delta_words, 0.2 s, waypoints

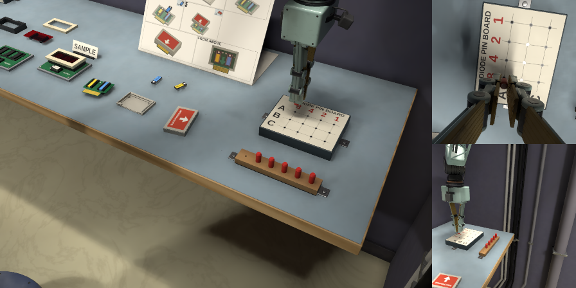R 187 581 765, 0 100 0, -51 0 -86, 11. Camera 1514, -2 70 71, 100 3 0

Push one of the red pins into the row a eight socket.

R down 9 away 1 close 11
